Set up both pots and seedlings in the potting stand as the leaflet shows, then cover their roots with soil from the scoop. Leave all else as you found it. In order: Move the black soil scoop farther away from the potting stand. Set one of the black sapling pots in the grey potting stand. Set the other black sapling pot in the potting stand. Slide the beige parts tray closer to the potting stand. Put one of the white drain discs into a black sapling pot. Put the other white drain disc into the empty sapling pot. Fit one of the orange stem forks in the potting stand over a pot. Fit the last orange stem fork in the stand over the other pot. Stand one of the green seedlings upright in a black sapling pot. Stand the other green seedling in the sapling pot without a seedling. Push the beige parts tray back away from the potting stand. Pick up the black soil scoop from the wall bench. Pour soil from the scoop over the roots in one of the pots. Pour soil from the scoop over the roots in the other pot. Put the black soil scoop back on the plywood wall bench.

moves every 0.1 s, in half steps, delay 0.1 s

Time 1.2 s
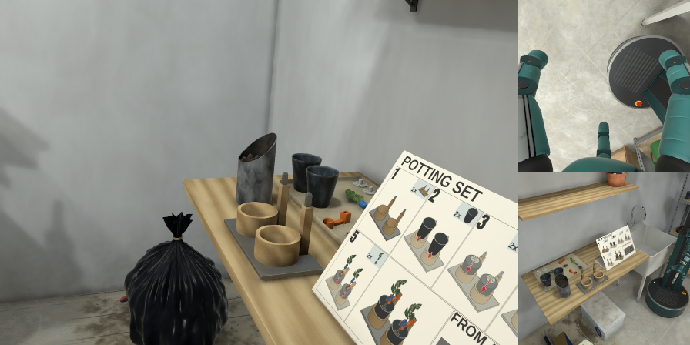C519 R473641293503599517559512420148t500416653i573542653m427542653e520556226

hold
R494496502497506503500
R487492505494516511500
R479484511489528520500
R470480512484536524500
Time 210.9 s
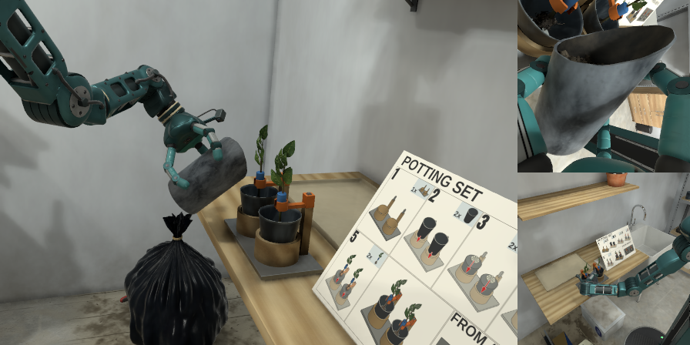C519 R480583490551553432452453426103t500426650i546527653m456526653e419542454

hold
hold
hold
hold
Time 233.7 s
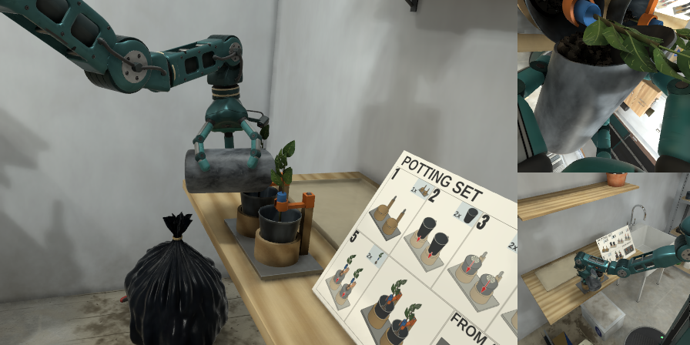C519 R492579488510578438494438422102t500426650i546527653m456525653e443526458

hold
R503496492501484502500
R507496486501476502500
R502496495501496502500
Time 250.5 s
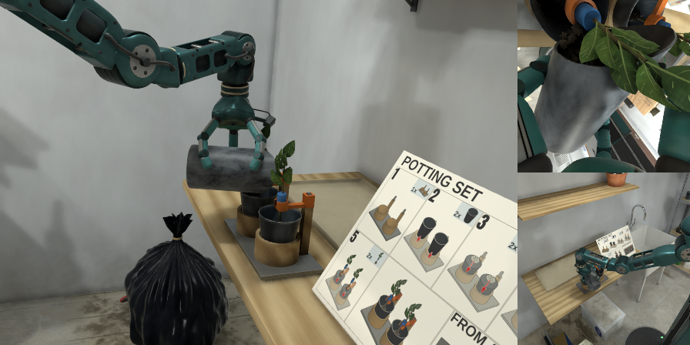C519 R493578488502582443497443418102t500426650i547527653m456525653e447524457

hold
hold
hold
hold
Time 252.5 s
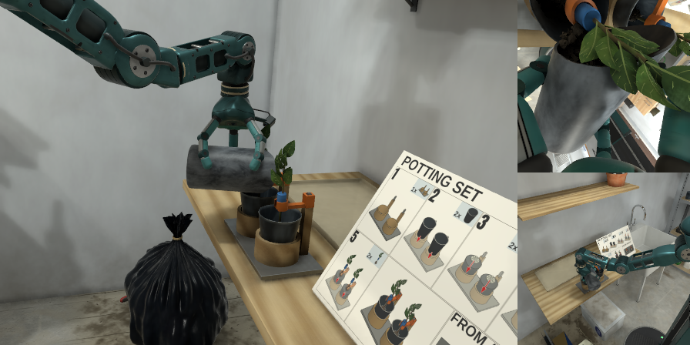C519 R493578488502582443497443418102t500426650i547527653m456525653e447524457

hold
R503496490501484502500
R507496484499474503500
R500498494499494503500
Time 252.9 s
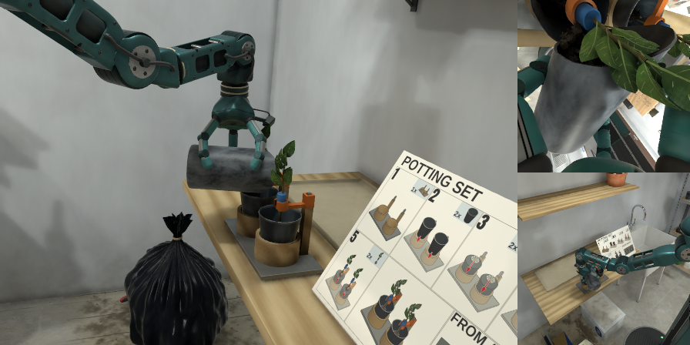C519 R493578488504582443501443418102t500426650i547527653m456525653e447525456

R491496510498522501500
R486496519498536501500
R488496518499532503500
R497496503501506502500
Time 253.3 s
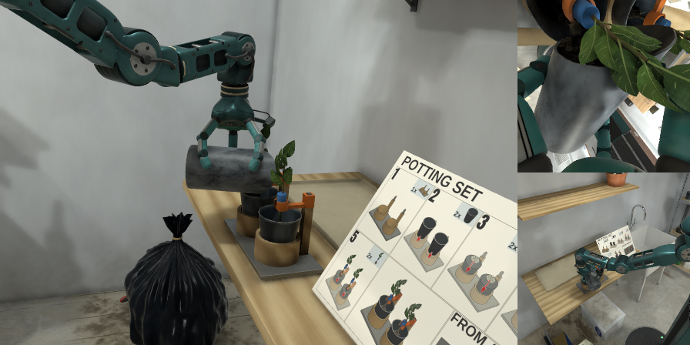C519 R492578488499581441494441419102t500426650i547527653m456525653e448522458

R505496487503478501500
R508496477503466501500
R509494479503468501500
R502496495501494502500
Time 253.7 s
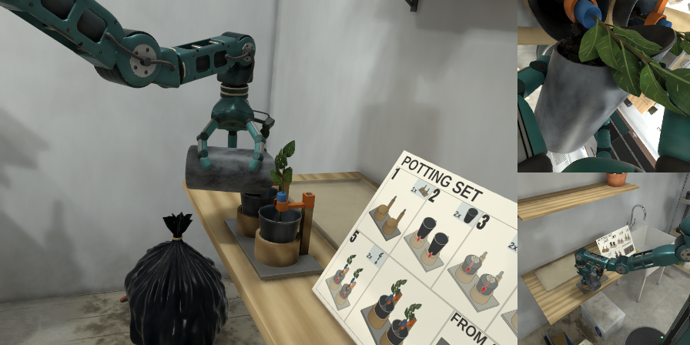C519 R492578487503581442501442419102t500426650i547527653m456525653e447524456

R494498511502522504500
R490496523502534504500
R491496521501532502500
R497494503501508502500
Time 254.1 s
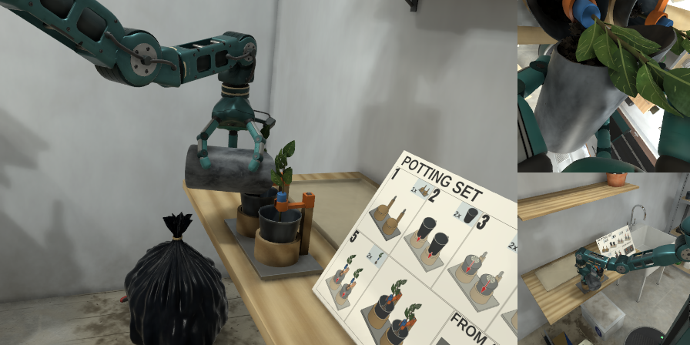C519 R492578488498582442495442419102t500426650i547527653m456525653e448522457

R504494483503478501500
R509496475503464501500
R509496479503468501500
R501496497501494502500
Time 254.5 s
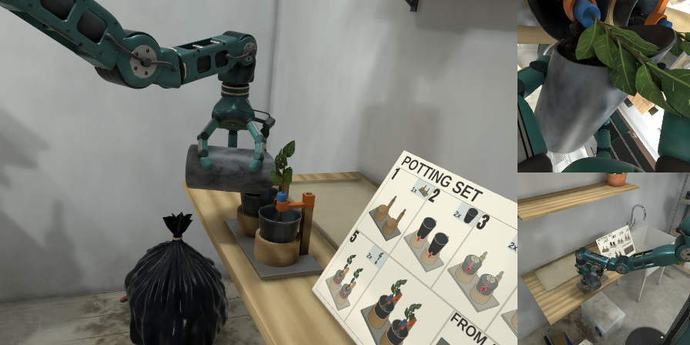C519 R493578487502582443502442418102t500426650i547527653m456525653e448525456

R493496514501522502500
R490496523501536502500
R490496519502532504500
R497496503503506503500
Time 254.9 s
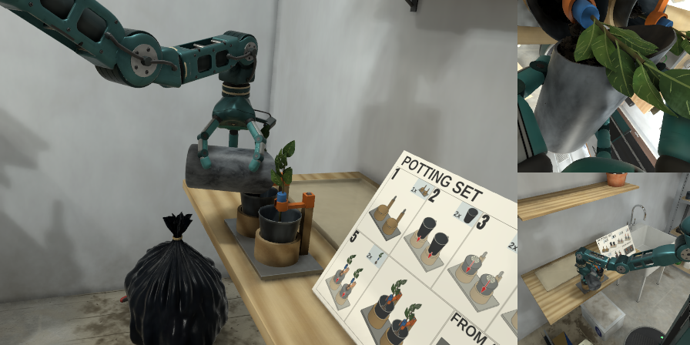C519 R492578488497582443495443418102t500426650i547527653m456525653e449522457

R505496485503478501500
R509496475503464501500
R509494479503468501500
R501496497503494501500
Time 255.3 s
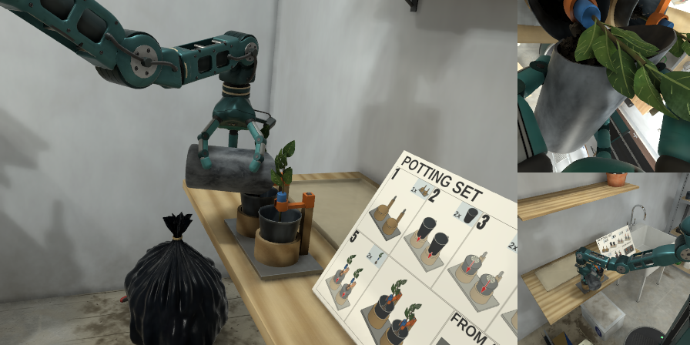C519 R493578486501583444503444417102t500426650i547527653m456525653e448525456

R493496514501522502500
R489496522501534502500
R490496519501532502500
R497496503503506501500
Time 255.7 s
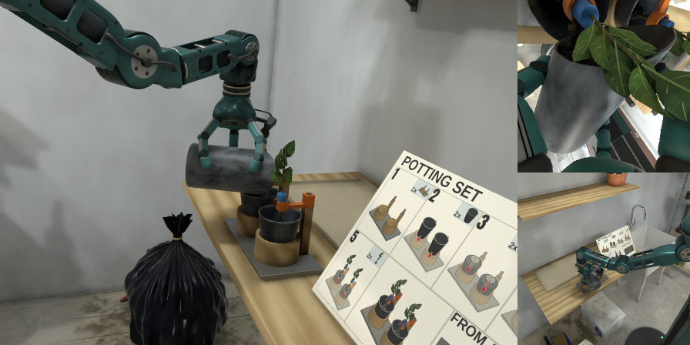C519 R492578488497583444496444417102t500426650i547527653m456525653e449523456

R505496487503478503500
R508496477503466503500
R509494479503468501500
R502496495501494502500
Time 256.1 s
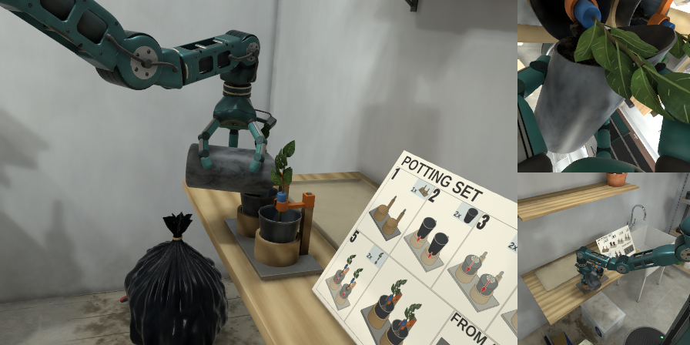C519 R493578487500584445503445416102t500426650i547527653m456525653e448525455

R492498512501522502500
R490496523501536502500
R489496520501532502500
R497494503503506501500
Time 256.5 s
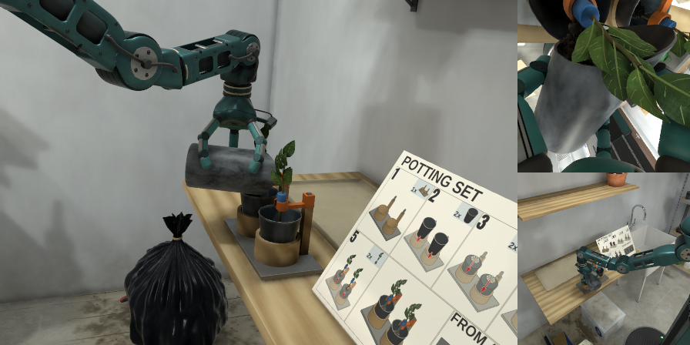C519 R492578488495584445496445416102t500426650i547527653m456525653e449523456

R504496488503480501500
R505496485503480501500
hold
hold
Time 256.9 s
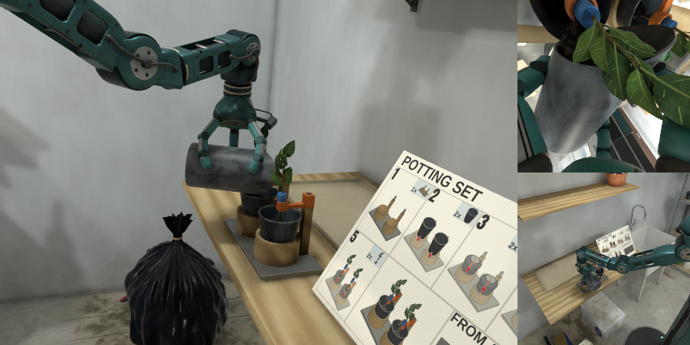C519 R492578487498584446499446416102t500426650i547527653m456525653e449525455

hold
hold
hold
R499496498501500502500
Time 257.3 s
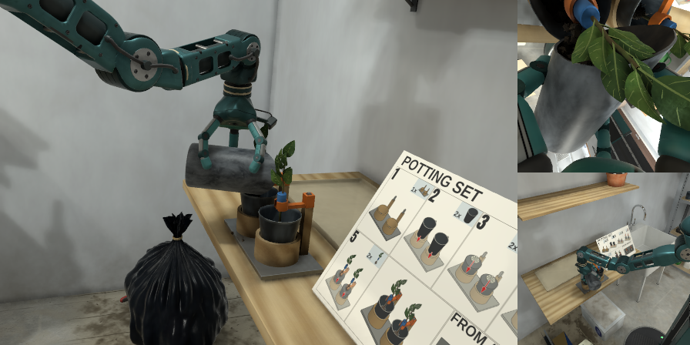C519 R492578487498584446500446416102t500426650i547527653m456525653e449525455

hold
hold
hold
hold
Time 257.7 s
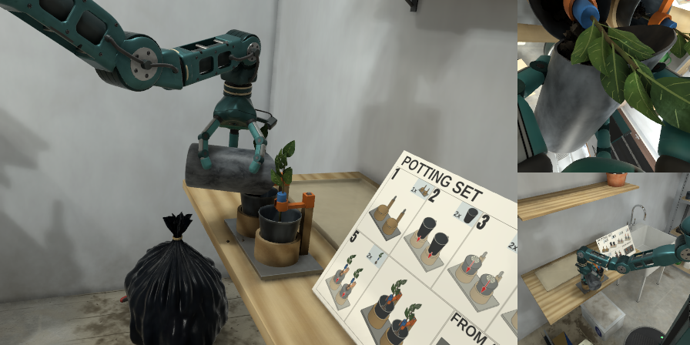C519 R492578487497584446500446416102t500426650i547527653m456525653e449524455

hold
hold
hold
hold
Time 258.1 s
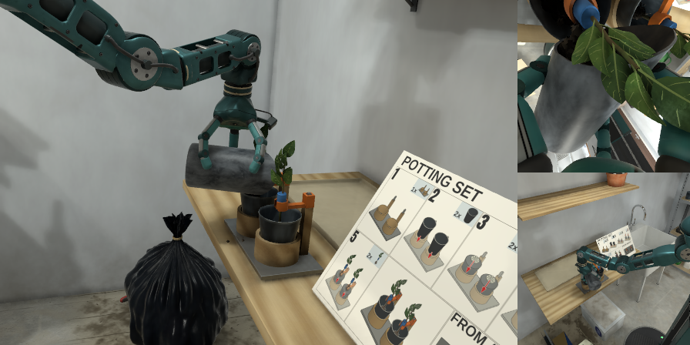C519 R492578487497584446500446416102t500426650i547527653m456525653e449524455

hold
hold
hold
hold
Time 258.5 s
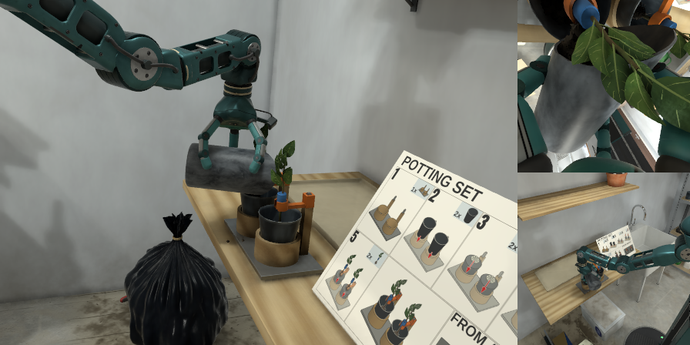C519 R492578487497584446500446416102t500426650i547527653m456525653e449524455

hold
hold
hold
hold
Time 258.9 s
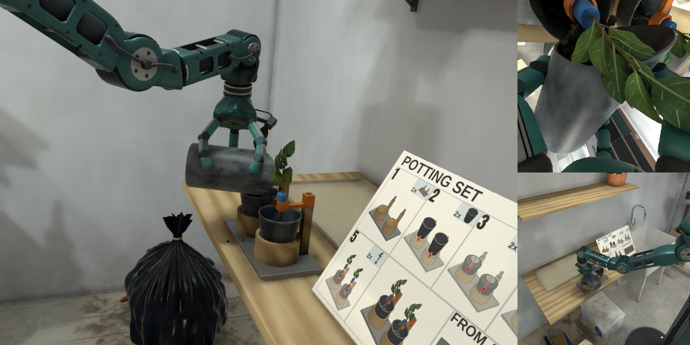C519 R492578487497584446500446416102t500426650i547527653m456525653e449524455

hold
hold
hold
hold
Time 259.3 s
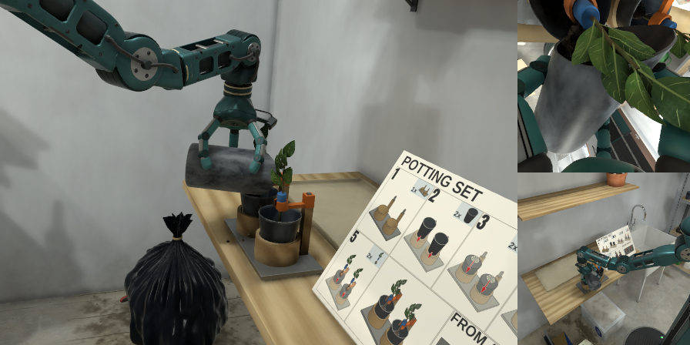C519 R492578487497584446500446416102t500426650i547527653m456525653e449524455

hold
hold
hold
hold
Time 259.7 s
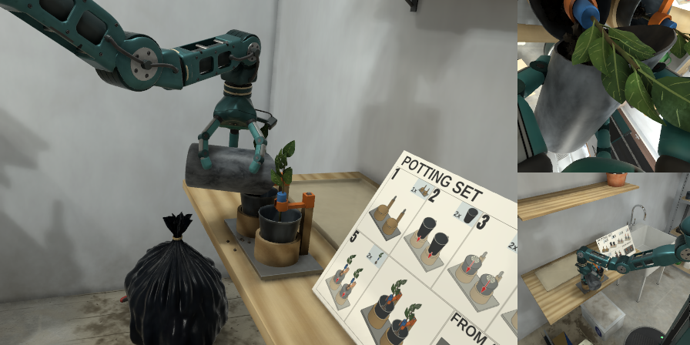C519 R492578487497584446500446416102t500426650i547527653m456525653e449524455

hold
hold
hold
hold
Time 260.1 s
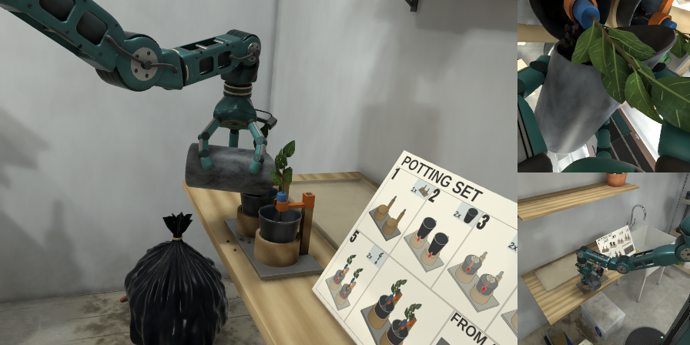C519 R492578487497584446500446416102t500426650i547527653m456525653e449524455

hold
hold
hold
hold
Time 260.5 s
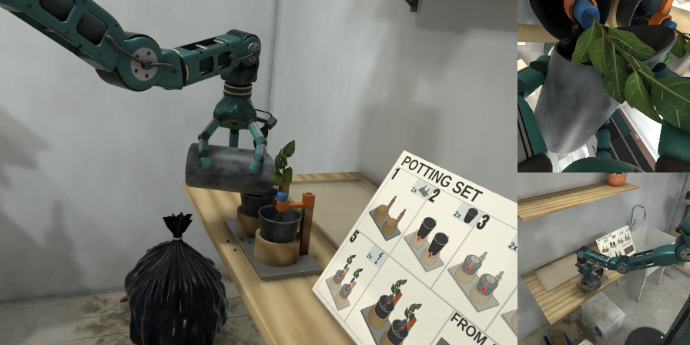C519 R492578487497584446500446416102t500426650i547527653m456525653e449524455

hold
hold
hold
R504496494501486502500
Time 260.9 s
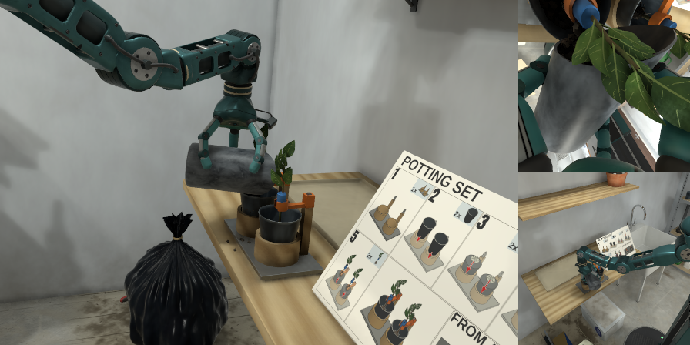C519 R492578487497584446500446416102t500426650i547527653m456525653e449524455

R506496493501478502500
R499496503501494502500
R491496515501518502500
R490496523500530500500
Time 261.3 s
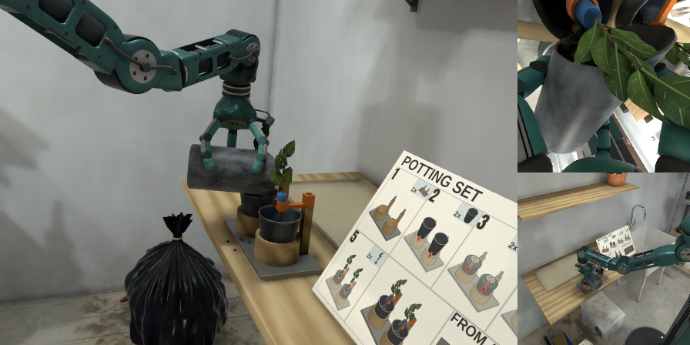C519 R493578486501584446507446416102t500426650i547527653m456525653e448525455

R492496523500528500500
R497498508503506501500
R503498490503482501500
R507498480501470502500
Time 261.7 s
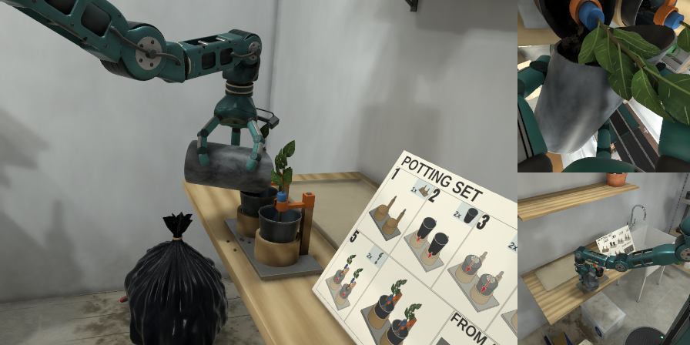C519 R491578490493584446494446416102t500426650i547527653m456525653e450521457

R508494482501472502500
R502496495501494502500
R494496511501518502500
R491496521501530502500
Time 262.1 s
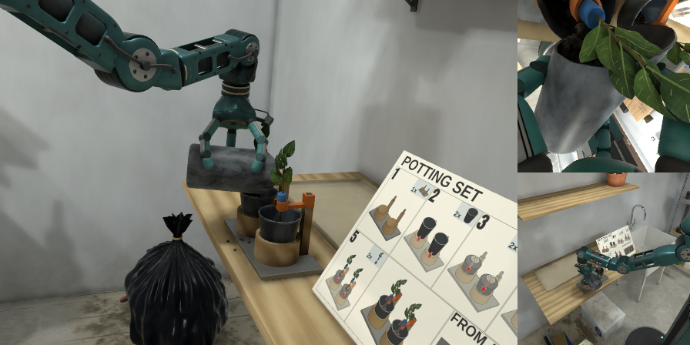C519 R493578487501584446507446416102t500426650i547527653m456525653e448525455

R492496518501528502500
R499496503503506501500
R504496488503482501500
R507496480501470502500
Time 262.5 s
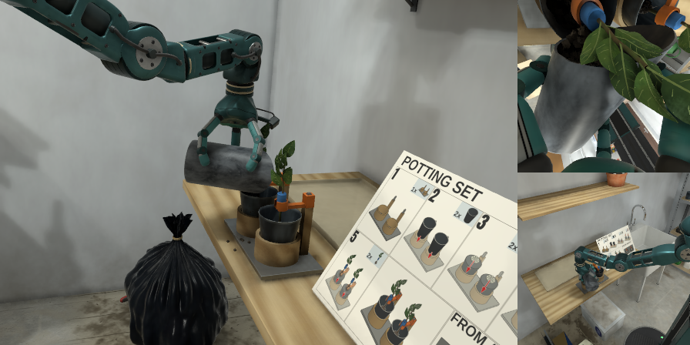C519 R491578490493584447494446416102t500426650i547527653m456525653e450521457

R508496482501472502500
R500498496501494502500
R494498511501518502500
R491496521501530502500
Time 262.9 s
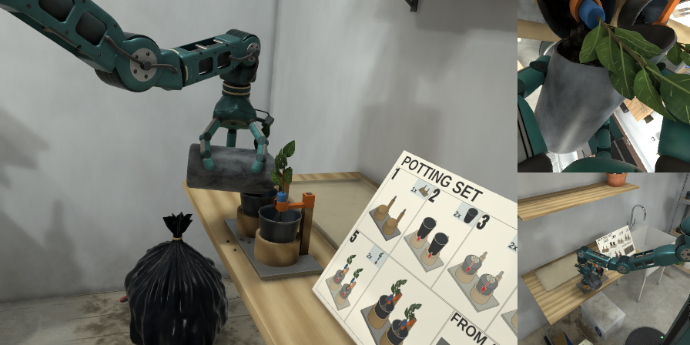C519 R493578487501585447507447416102t500426650i547527653m456525653e449525455

R492496518501530502500
R499496503503506501500
R504496488503480501500
R507496480503470501500
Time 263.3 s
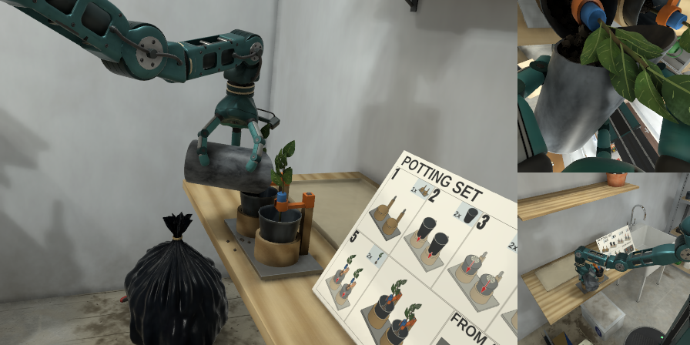C519 R491578490492585447494447415102t500426650i547527653m456525653e450521457

R508496482501472502500
R500496496501494502500
R494496511501518502500
R492496518501532502500
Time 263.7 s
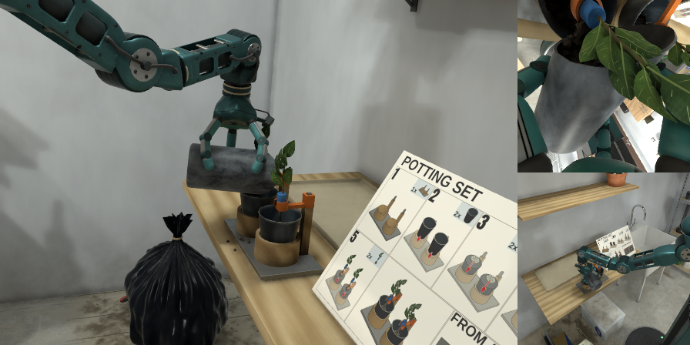C519 R493578487500585447507447415102t500426650i547527653m456525653e449525455

R492496518500530500500
R497496503500506500500
R503496490503482501500
R503498486503482501500
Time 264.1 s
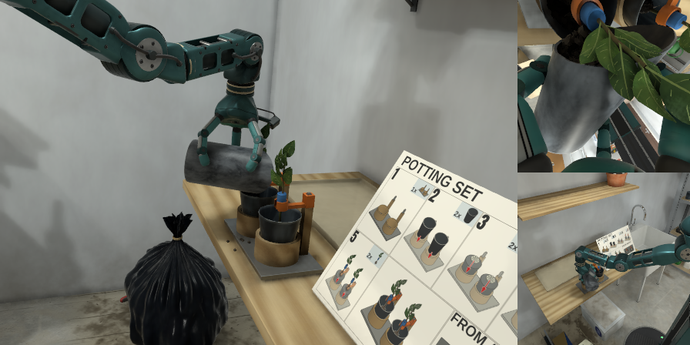C519 R491578490492585448494447415102t500426650i547527653m456525653e450521457

hold
R500496500
hold
hold
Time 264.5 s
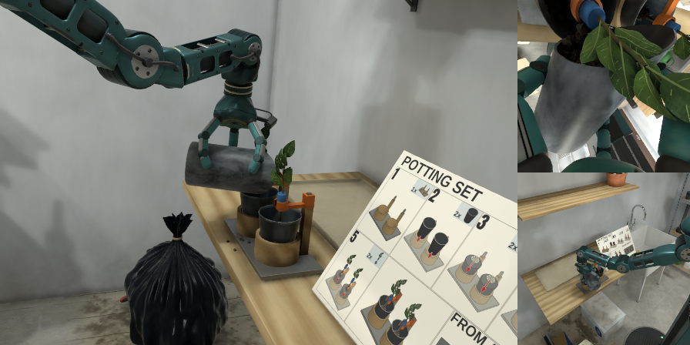C519 R492578488496585448501448415102t500426650i547527653m456525653e449523455

hold
hold
hold
hold
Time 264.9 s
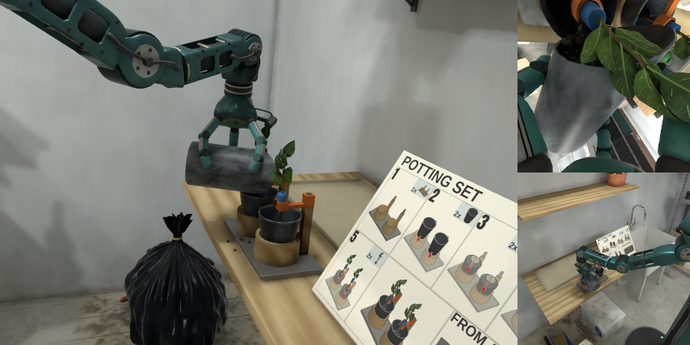C519 R492578489496585448500448415102t500426650i547527653m456525653e449523456

hold
hold
hold
hold
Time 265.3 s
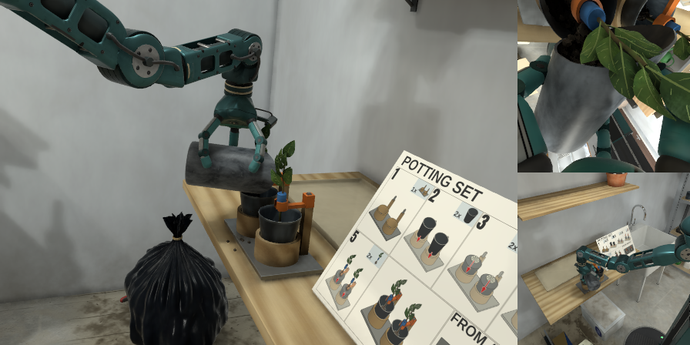C519 R492578489496585448500448415102t500426650i547527653m456525653e449523456

hold
hold
hold
hold
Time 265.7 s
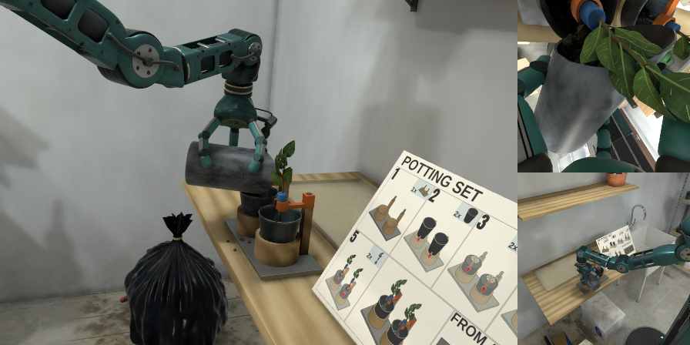C519 R492578489496585448500448415102t500426650i547527653m456525653e449523456

hold
hold
hold
hold
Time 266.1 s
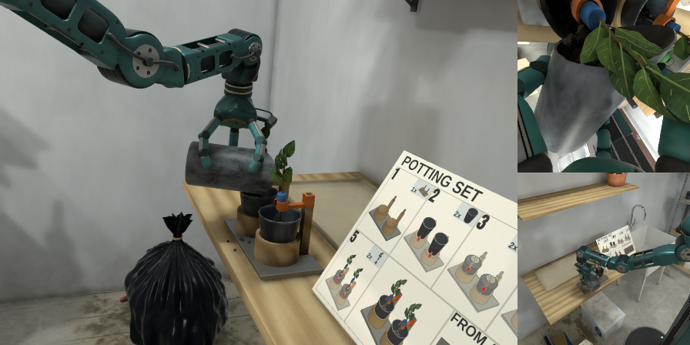C519 R492578489496585448500448415102t500426650i547527653m456525653e449523456

hold
hold
hold
hold
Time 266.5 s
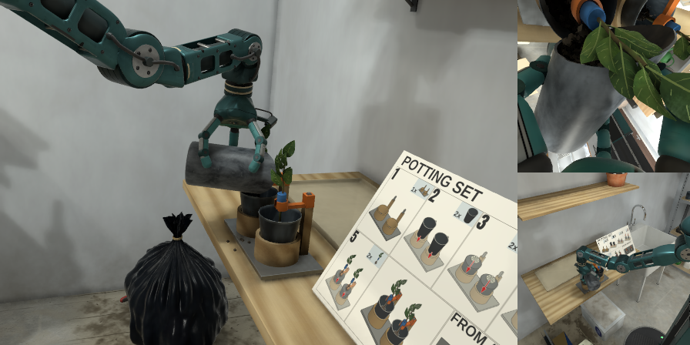C519 R492578489496585448500448415102t500426650i547527653m456525653e449523456

hold
hold
hold
hold
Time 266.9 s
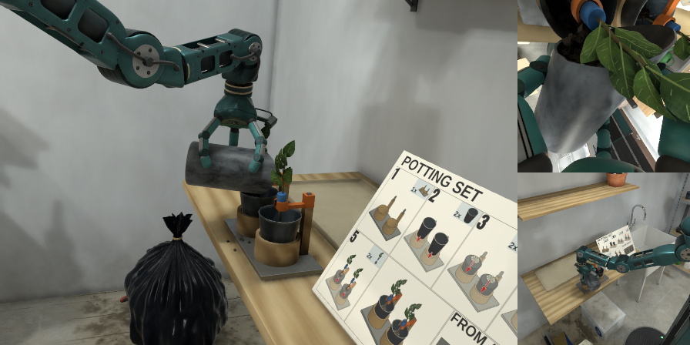C519 R492578489496585448500448415102t500426650i547527653m456525653e449523456

hold
hold
hold
hold
